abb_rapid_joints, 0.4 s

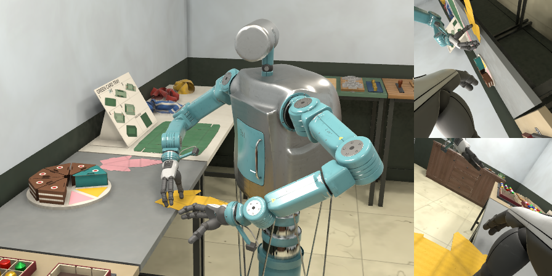R joints 40 51 -61 123 54 -39 15, 385 -73 826, -7 33 -94, 64 74 21, 96, tips 16 -8 123, 21 106 124, 4 106 125. L joints 74 85 -100 114 22 21 -34, 486 292 914, 92 -20 -34, 21 98 0, 96, tips 15 28 114, 21 -121 115, 4 -121 116. Torso joints 270. Base. Camera 924 1499 1598, -37 -88 -31, -92 39 0
T_ROB_R: MoveAbsJ [40.2,51.4,-61.2,123.2,54.3,-39.2,15.3], vmax, fine, tool0;
T_ROB_R: g_MoveTo 96.0;
T_ROB_R: Set_thumb [15.7,-7.9,122.6];
T_ROB_R: Set_index [21.5,105.8,123.8];
T_ROB_R: Set_middle [3.9,106.2,124.8];
T_ROB_L: MoveAbsJ [74.4,85.3,-100.0,113.9,21.6,21.4,-33.5], vmax, fine, tool0;
T_ROB_L: g_MoveTo 96.0;
T_ROB_L: Set_thumb [15.1,27.6,113.8];
T_ROB_L: Set_index [21.4,-120.9,114.6];
T_ROB_L: Set_middle [4.1,-121.4,115.9];
Set_torso [270.4];
Set_base [0.0,0.0,0.0];

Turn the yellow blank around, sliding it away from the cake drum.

T_ROB_R: MoveAbsJ [40.3,52.1,-61.7,121.7,56.3,-36.8,12.2], vmax, fine, tool0;
T_ROB_R: g_MoveTo 95.6;
T_ROB_R: Set_thumb [6.0,-5.9,122.1];
T_ROB_R: Set_index [21.0,106.6,123.8];
T_ROB_R: Set_middle [4.0,106.3,124.8];
T_ROB_L: MoveAbsJ [74.5,85.2,-100.0,113.8,21.5,21.3,-33.3], vmax, fine, tool0;
T_ROB_L: Set_thumb [14.4,27.7,114.0];
T_ROB_L: Set_index [21.3,-121.0,114.5];
T_ROB_L: Set_middle [4.2,-121.0,116.0];
Set_base [-0.1,-0.1,0.0];
